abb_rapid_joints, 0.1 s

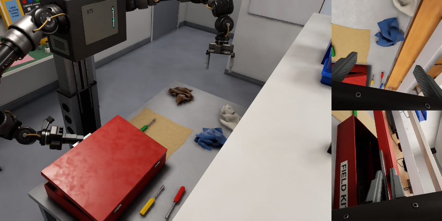R joints 28 71 -124 106 63 22 -32, 296 -341 154, 70 68 -21, 29 0 96, 14. L joints 104 38 -106 83 -66 15 47, 633 276 363, 17 -26 -95, 98 1 17, 110. Torso joints 898. Base. Camera 997 -842 941, -40 69 -60, 84 54 7
T_ROB_R: MoveAbsJ [27.7,70.9,-124.0,106.3,63.3,21.8,-32.3], vmax, fine, tool0;
T_ROB_R: g_MoveTo 13.9;
T_ROB_L: MoveAbsJ [103.6,38.4,-105.6,82.8,-66.0,15.1,47.0], vmax, fine, tool0;
T_ROB_L: g_MoveTo 110.0;
Set_torso [898.0];
Set_base [0.0,0.0,0.0];

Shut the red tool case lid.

T_ROB_R: MoveAbsJ [20.2,66.5,-118.2,98.9,67.8,24.6,-31.7], vmax, fine, tool0;
T_ROB_R: g_MoveTo 13.3;
T_ROB_L: MoveAbsJ [103.6,38.4,-105.6,82.9,-66.0,15.1,47.1], vmax, fine, tool0;
